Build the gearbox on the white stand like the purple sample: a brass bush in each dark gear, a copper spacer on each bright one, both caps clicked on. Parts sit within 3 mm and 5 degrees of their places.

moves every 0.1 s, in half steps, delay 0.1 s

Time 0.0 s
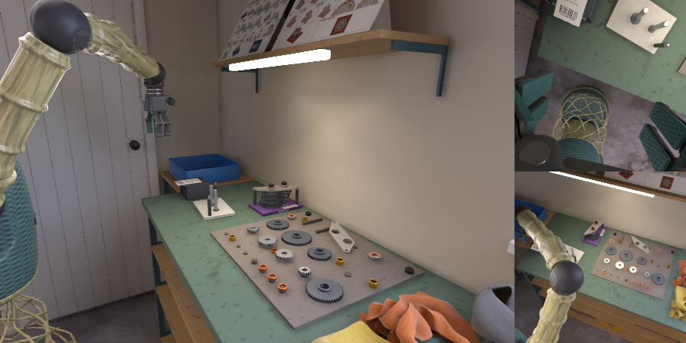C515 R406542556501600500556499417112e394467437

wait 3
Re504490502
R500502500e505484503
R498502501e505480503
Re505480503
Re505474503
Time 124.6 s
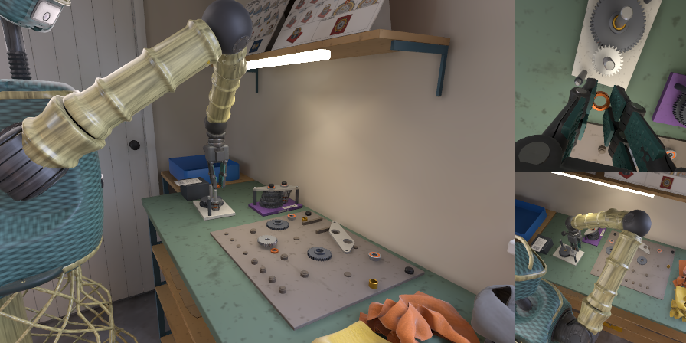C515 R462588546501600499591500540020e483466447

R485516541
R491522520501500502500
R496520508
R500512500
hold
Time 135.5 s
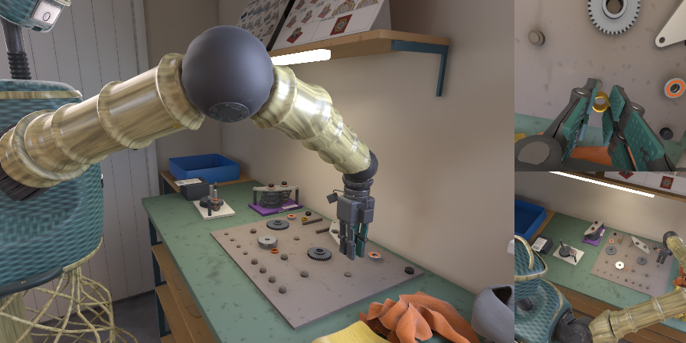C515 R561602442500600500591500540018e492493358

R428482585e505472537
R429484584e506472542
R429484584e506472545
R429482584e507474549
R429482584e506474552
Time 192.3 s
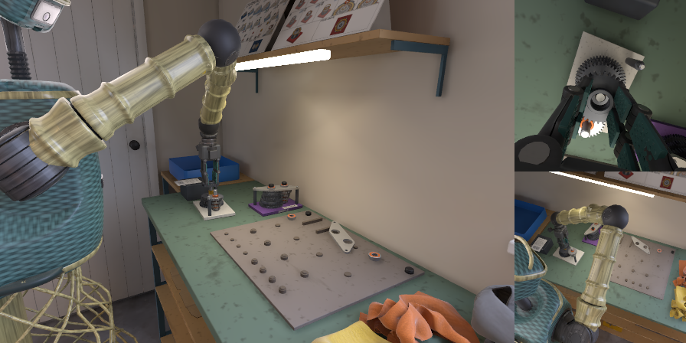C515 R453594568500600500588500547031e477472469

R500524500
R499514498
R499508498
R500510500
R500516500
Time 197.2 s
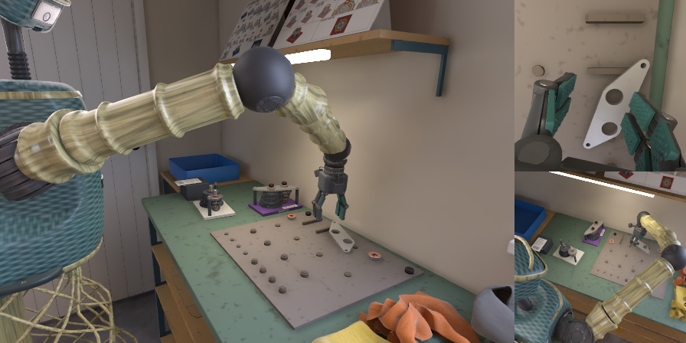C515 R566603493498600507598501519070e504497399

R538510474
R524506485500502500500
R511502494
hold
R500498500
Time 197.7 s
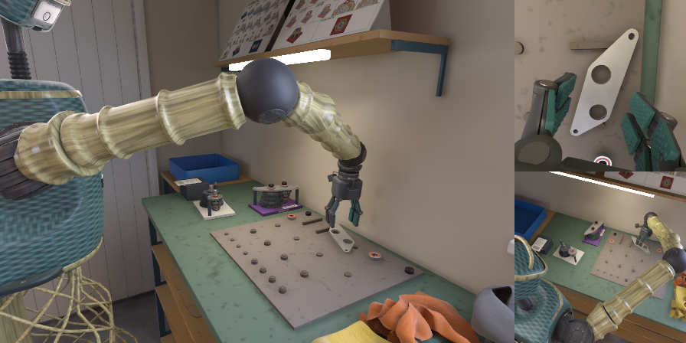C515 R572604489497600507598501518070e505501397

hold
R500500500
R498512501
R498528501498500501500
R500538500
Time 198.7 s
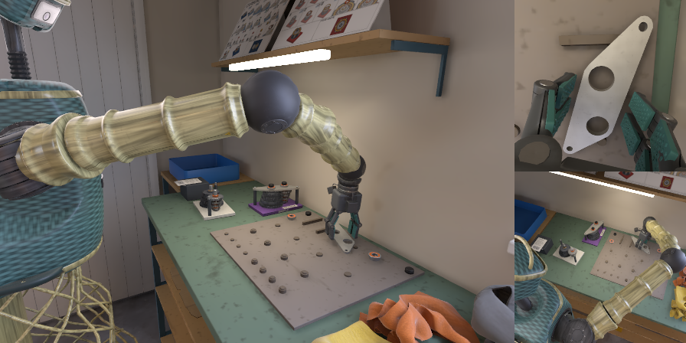C515 R573616489496600506598502518070e507506400

Re502504499
hold
R498500501
R498500501500500500460
R500500500500500500460
R500498500499500498460
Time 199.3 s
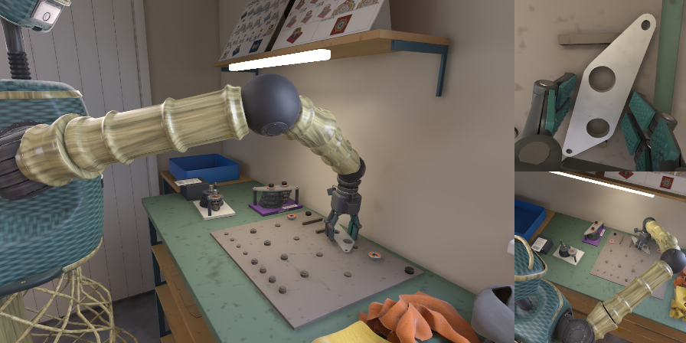C515 R573616488496600506598502518059e507507400

R498498501499500498490
R498498501500500500490
R500500500500500500490
hold
hold
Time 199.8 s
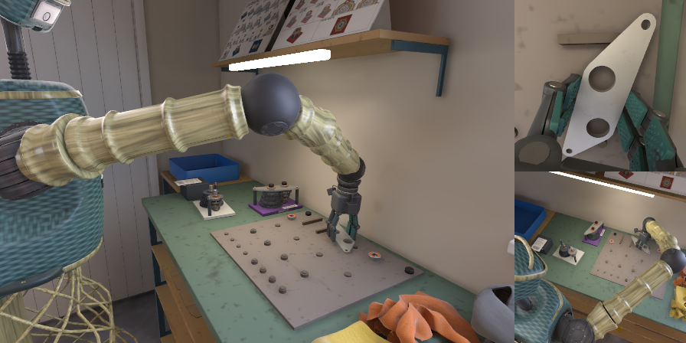C515 R573616488497600506598502518058e507507400

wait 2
R498480501
R497460503
R485440510
R467432519e488462489
R442440537
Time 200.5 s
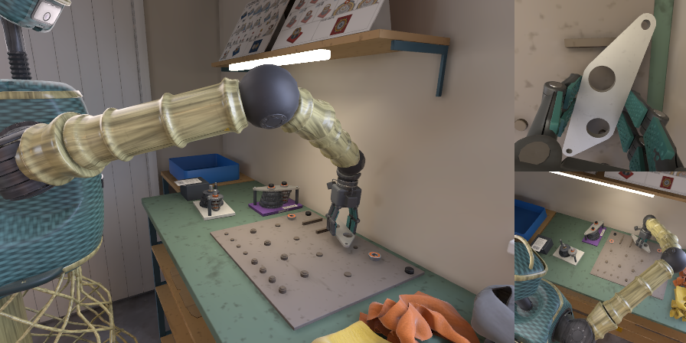C515 R570607490497600506598502517058e505500398

R422456551498500501500
R413462555
R412462557e487458521
R409462556498498501500e486462524
R411466555497498500500e486462530
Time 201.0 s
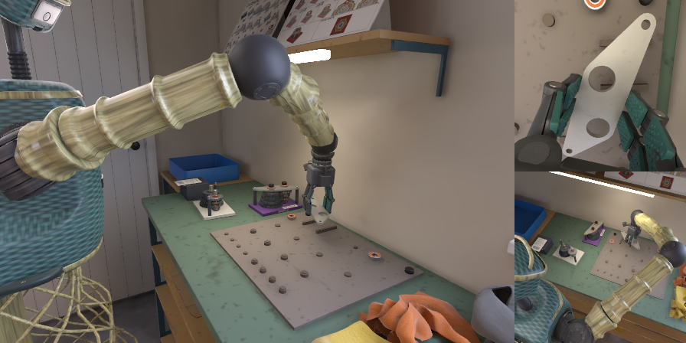C515 R549595503497600505598502517058e501487403

R410470558e485462533
R409474559e485464538
R408480558498500501500e484466544
R408488558e484470547
R406494559e485474551
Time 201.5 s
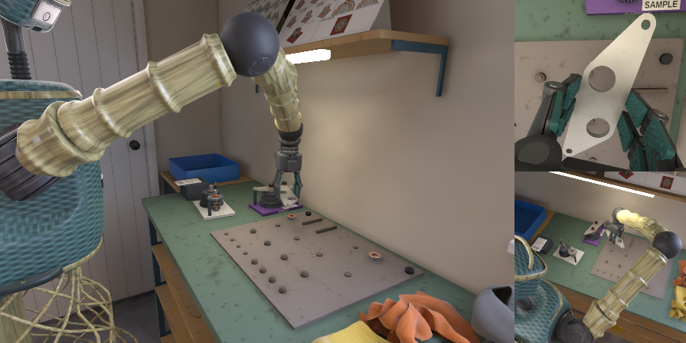C515 R524589519498600503598501518058e496477414

R406496559499498498500e483476555
R408496558e483478558
R408498558498500501500e480480561
R408498558498500501500e478482565
R406498559e476482566
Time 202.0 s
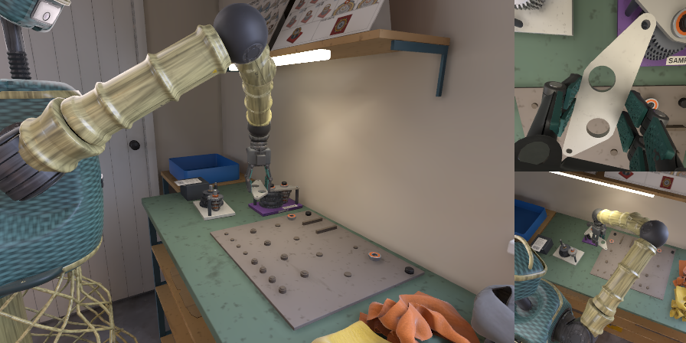C515 R499589535499600502598501518058e490471431

R406496559e475482567
R406500556500498500500e472486570
R406500556e469488569
R409498556498500501500e467490571
R418498552e468492565
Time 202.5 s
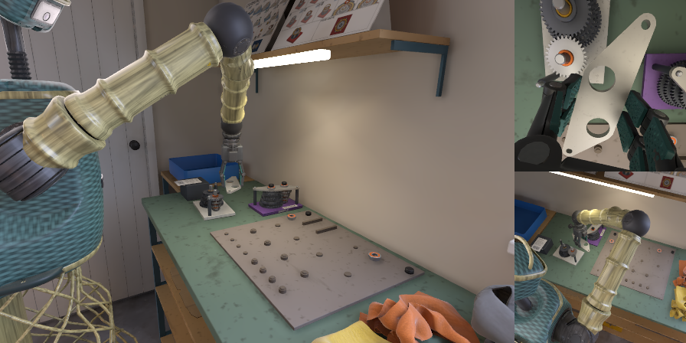C515 R475589549499600501598500519058e484467447

R429498546500500500500e472496557
R444506536e478500546
R459514526e486506537
R477520513500500500500e493510524
R493520504
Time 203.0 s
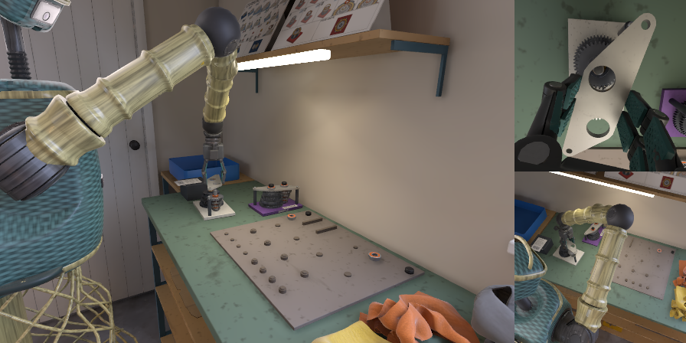C515 R457591561500600500598500519058e476467463

R497512500
hold
hold
hold
R500512500
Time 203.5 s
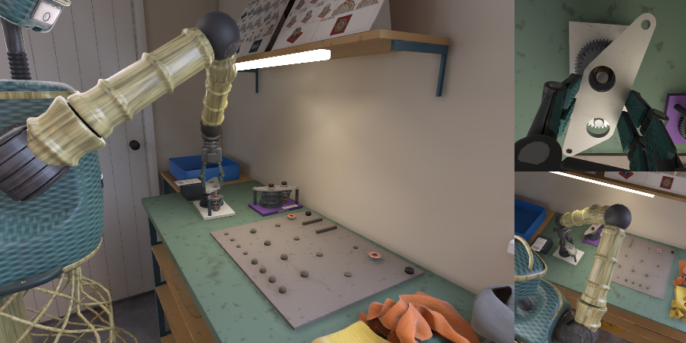C515 R456593561500600500598500519058e476467463

R500522500
R500520500
R500510500
R500508500
R500512500
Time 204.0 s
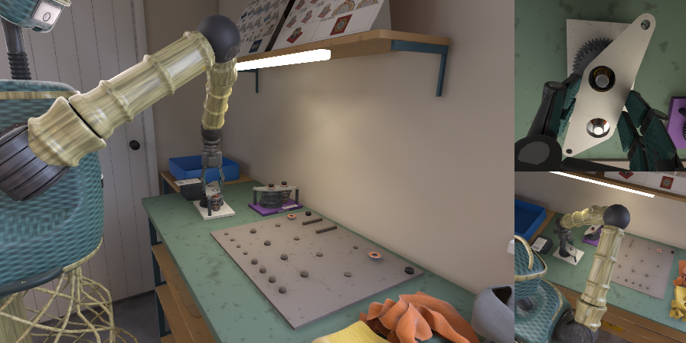C515 R457597561500600500598500519058e476469466

R500516500
R500520500
R498510501
hold
hold
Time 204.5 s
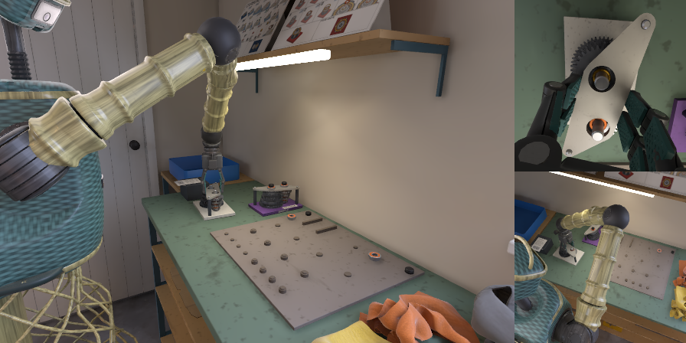C515 R457600561500600500598500519058e476470466

R498502501501500502510
R498502501501500502507
hold
hold
R500486500
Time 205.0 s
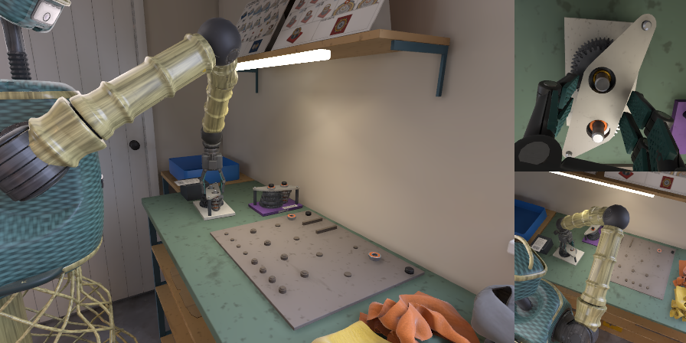C515 R456600561499600500598501519065e477470466

R502462499e500486484
R506446498e501480473
R515444493e502478470
R534460488500500500483e511488466
R562480478e523504458
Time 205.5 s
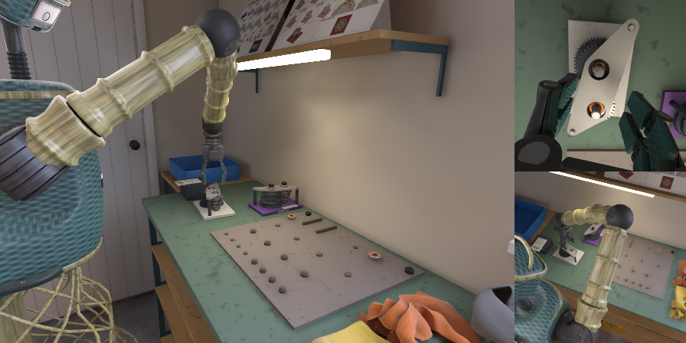C515 R460588559500600501598500519065e478466459

R586496469500498500500e530514452
R597502464e535520448
R599502463e535522451
R599504463499498498500e533524452
R602502463
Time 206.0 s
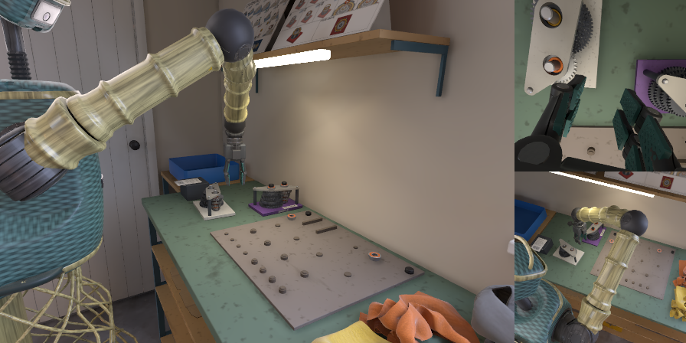C515 R486588550499600500598500521048e487471445

R602502463
R602502463
R599502463500498500500e525528458
R599504463e525530461
R600510462500498497500e523530468
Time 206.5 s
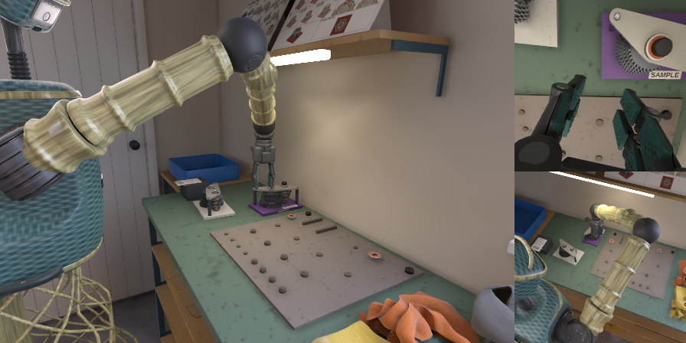C515 R511589541499600500598501522048e493476436

R594520467e521534475
R582538471
R563552476499498498500
R544554484
R525546493
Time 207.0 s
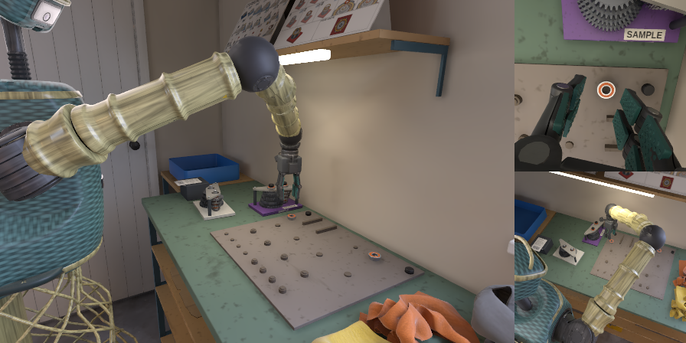C515 R534599532500600500597500524048e500489430

R510532497
R504518499
hold
hold
hold
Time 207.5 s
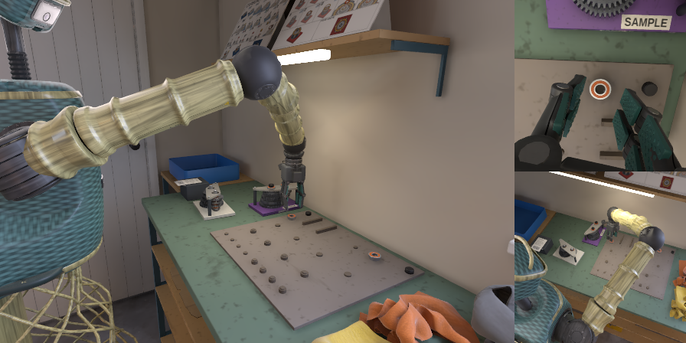C515 R536604532500600500597500524048e500491431

R498516501e506516498
R500534500e508524501
R500542500
R501536502
R498530501
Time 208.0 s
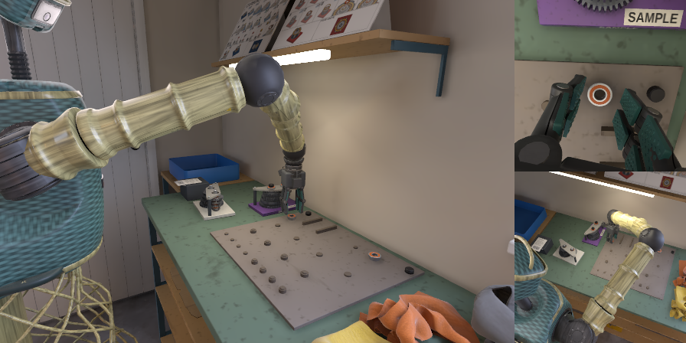C515 R536611532500600500597500524048e502495432

R497524500
R500514500
R500506500
hold
R498500501500500500460
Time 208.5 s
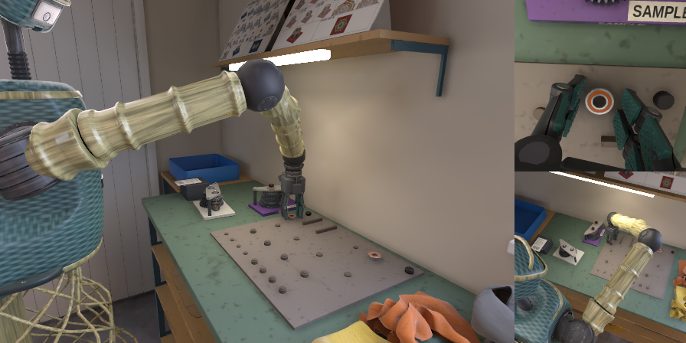C515 R536616532500600500597500524048e502498433

R498500501500500500460
R498500501500500500460
R500500500500500500490
R500500500500500500490
R500500500500500500490
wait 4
R500482500
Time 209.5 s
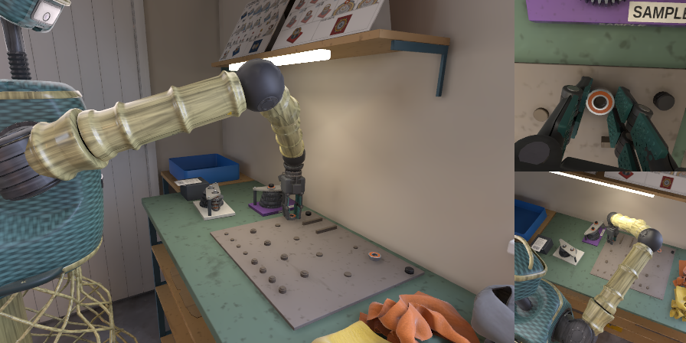C515 R536616532500600500597500524033e502498434

R498462501
R494442502e493472482
R490434503
R490440503
R489454506500498500500
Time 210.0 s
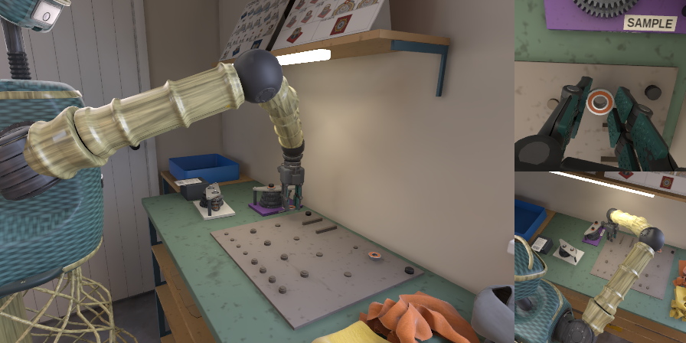C515 R535605532501600500597499524033e501492431

R489470506
R488476505
R481466508500498503500
R466452515501496502500e490476498
R441450525500494500500e485468504
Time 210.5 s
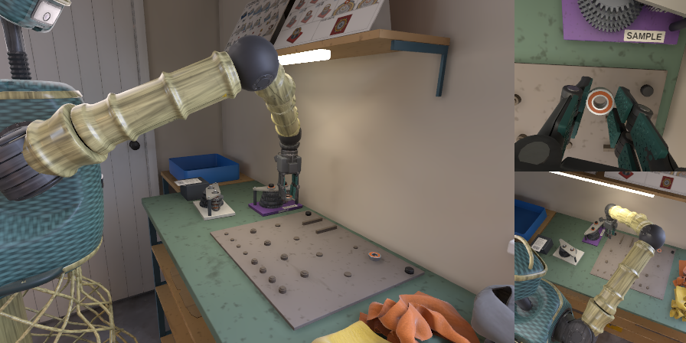C515 R531594534500600500597500526033e498484430

R420458535500494500500e481466518
R409474541500494500500e479468528
R403490543500494503500e481478536
R403496543500494503500e480482539
R403498543e480482542
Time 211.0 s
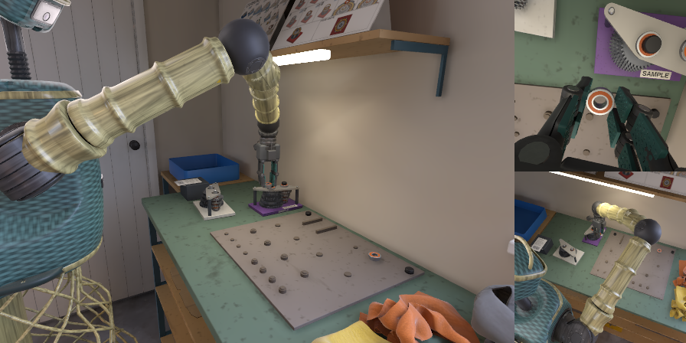C515 R508586544500600500595500531033e492476438

R402500541500496500500e480484542
R401500543501494502500
R401498543501492502500
R405498542501494502500
R404498540501494502500e474490550
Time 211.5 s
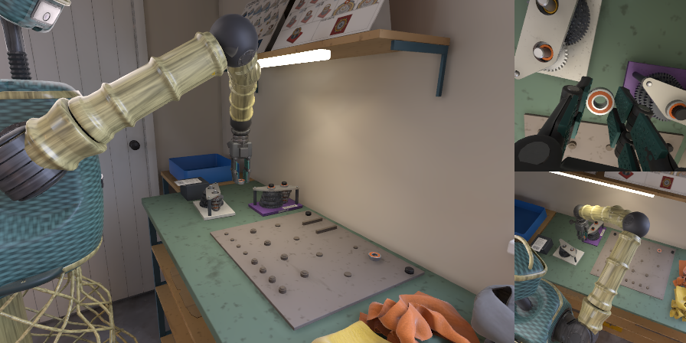C515 R481586556499600501593500536033e485471451

R405498542501494502500e474494550
R414500537500496500500e472492548
R426500532500496500500
R445508524
R460516517
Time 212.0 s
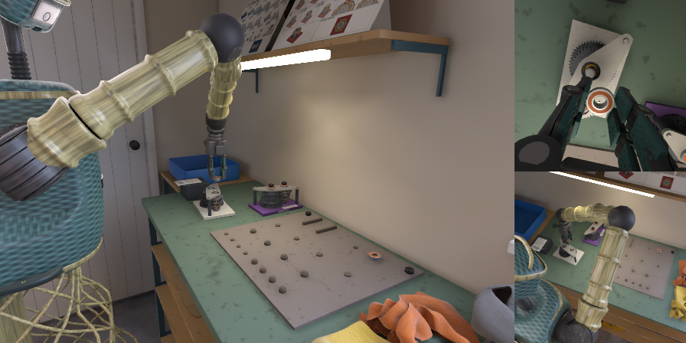C515 R458587566499600501592500540033e477469464

R478520508
R493520504
R498512501
hold
hold
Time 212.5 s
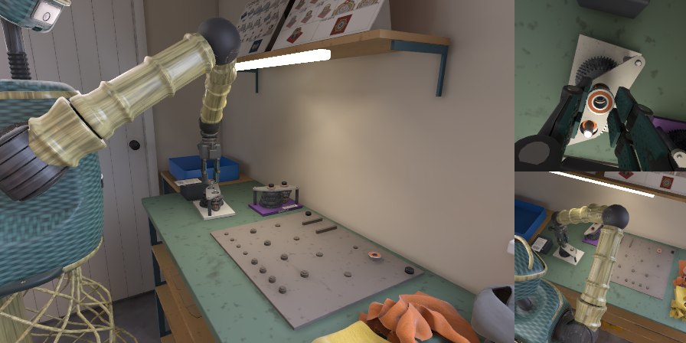C515 R454591568499600501592500540033e476470467

hold
hold
hold
R502500499
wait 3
R499504498
R499508498
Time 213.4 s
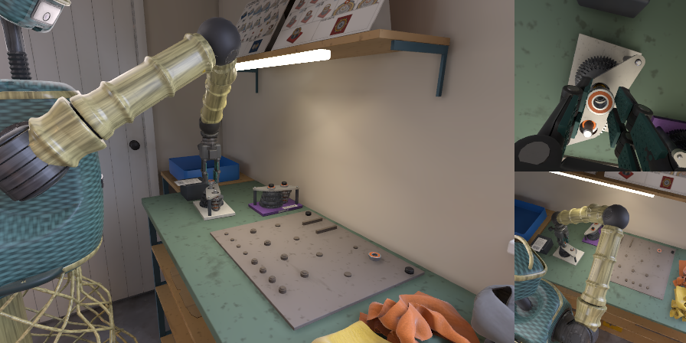C515 R454591567499600501592500540033e477470467

R498510501
R498508501
R500506500
R500506500e509512498
Re509512498
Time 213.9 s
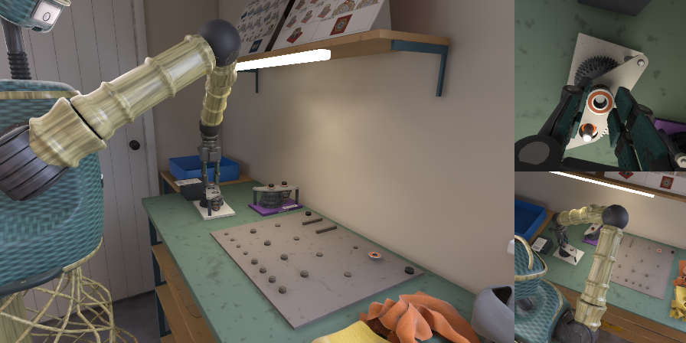C515 R454594567499600501592500540033e477472467

R500502500500500503500
hold
R499498498500500500500
R500500500
R500506500
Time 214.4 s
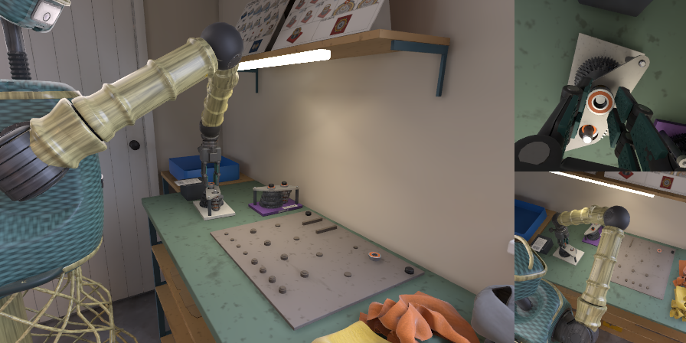C515 R454594567498600501592501540033e478473467

R500514500
R500514500
R498510501
R498508501
R500508500
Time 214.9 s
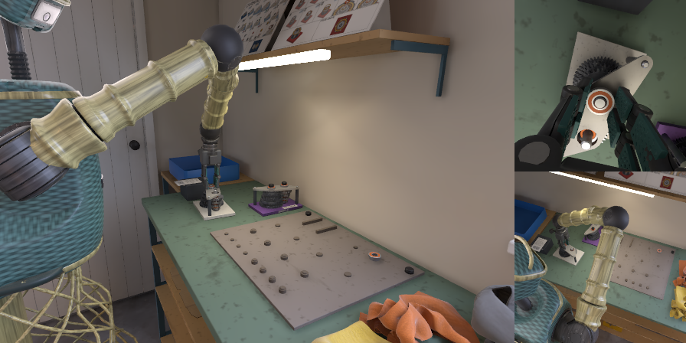C515 R454597567498600501592501540033e478474468

R500506500
hold
hold
R499502498500500500511
hold
hold
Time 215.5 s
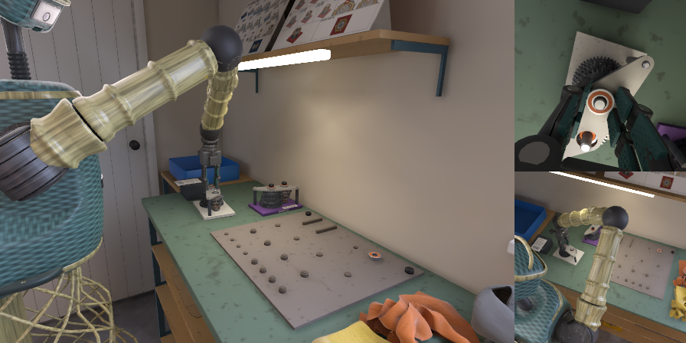C515 R454598567499600501592501540039e478474469

hold
R500490500
R500468500
R506452495500500500505
R519454485
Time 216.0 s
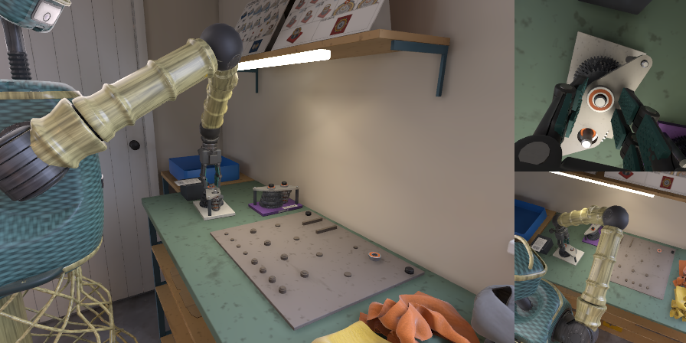C515 R454595567499600501592501540044e478473468

R539470468
R560488451e530498439
R574498439e538506430
R582502436e536508427
R583502434e532506425
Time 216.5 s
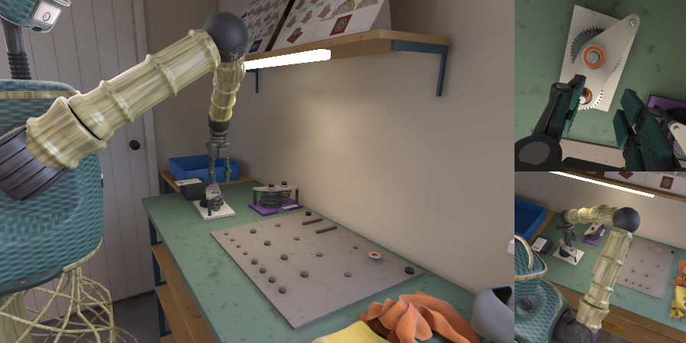C515 R469588555499600501592501540049e485470450

R582504433e529506428
R582502433e526508427
R582502433e524510428
R583502434e521510431
R583502434e518512434
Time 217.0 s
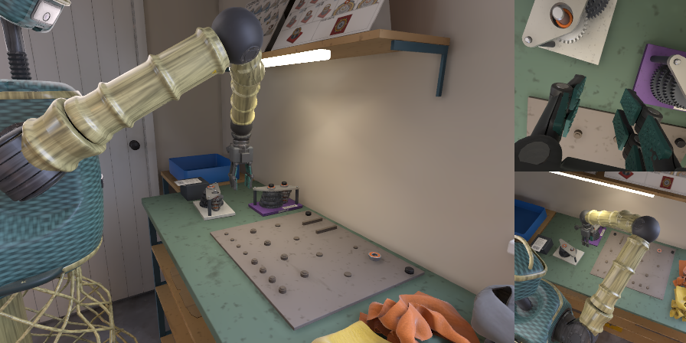C515 R491589537498600501592501540049e492473429

R580504434499500498500e515514433
R580506434e515516436
R582508433e515518439
R583510434e513520440
R582512436e511522444
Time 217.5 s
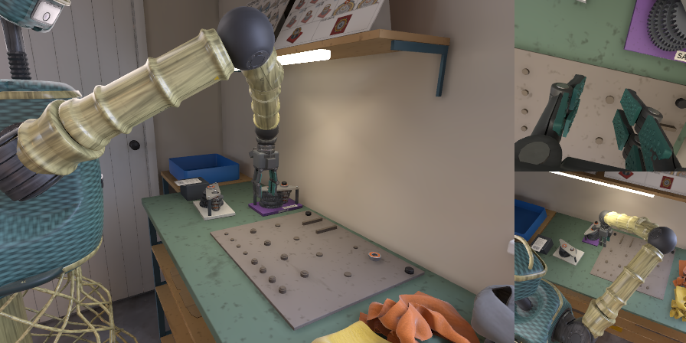C515 R512590520498600501591501540049e496477415

R580514434e510522446
R580514434500500497500e509522451
R580516434e509524454
R580516434499500498500e509526457
R582516436e507528461
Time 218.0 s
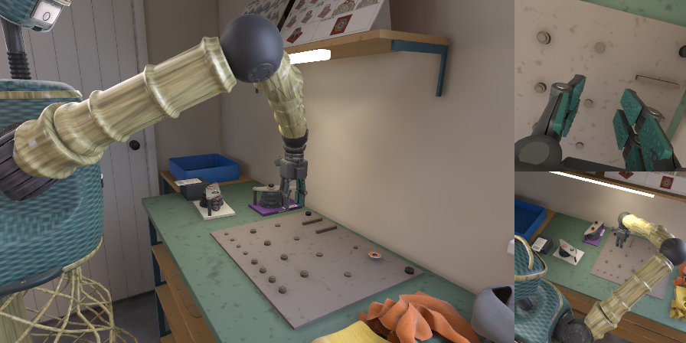C515 R537594500499600501591501541049e499485397

R582516436e506528464
R580516434e506528464
R580516434e506528469
R580516434e506528472
R580514434e505528475
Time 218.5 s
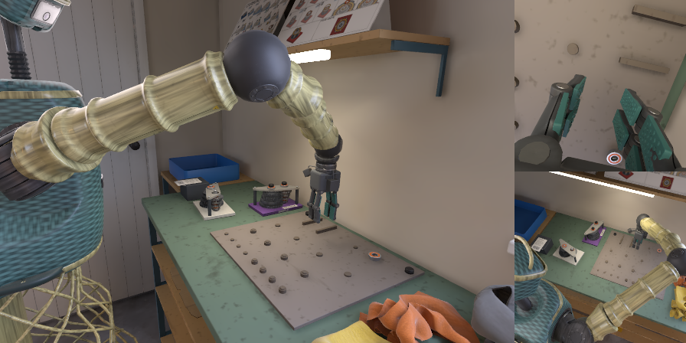C515 R557598484499600501591501541049e501492390

R580514434e506530479
R579516438e506530485
R577516439e507530489
R567512445499500496500e506526492
R553510457e506522495
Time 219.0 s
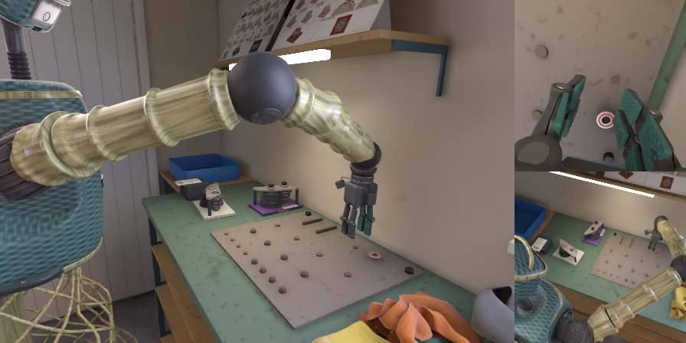C515 R582603464499600501591501541049e503502384

R539506468
R526504478
R514502489
hold
hold
